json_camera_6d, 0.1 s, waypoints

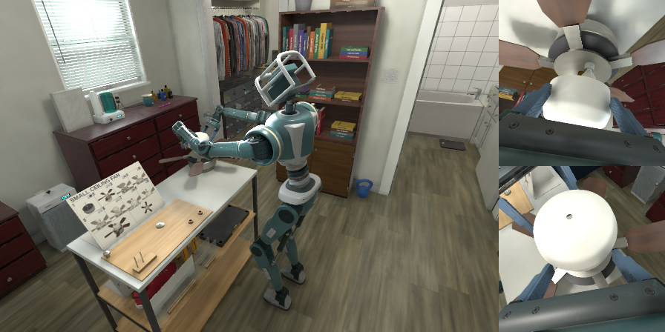R -292 -195 1777, -45 89 5, -64 -36 68, 102. L -359 -146 1692, 23 36 90, -95 -13 29, 103. Base. Camera 906, -4 -87 -49
{"right": {"position": [-0.292, -0.195, 1.777], "rotation": [-0.626, -0.276, -0.730, -0.637, -0.360, 0.682], "gripper": 0.102}, "left": {"position": [-0.359, -0.146, 1.692], "rotation": [-0.228, 0.922, -0.313, -0.946, -0.133, 0.295], "gripper": 0.103}, "base": [0.000, 0.000, 0.000]}

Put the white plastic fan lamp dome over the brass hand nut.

{"right": {"position": [-0.295, -0.194, 1.768], "rotation": [-0.616, -0.287, -0.734, -0.643, -0.355, 0.678], "gripper": 0.101}, "left": {"position": [-0.355, -0.150, 1.697], "rotation": [-0.235, 0.925, -0.299, -0.941, -0.140, 0.309], "gripper": 0.101}, "base": [0.000, 0.000, 0.000]}
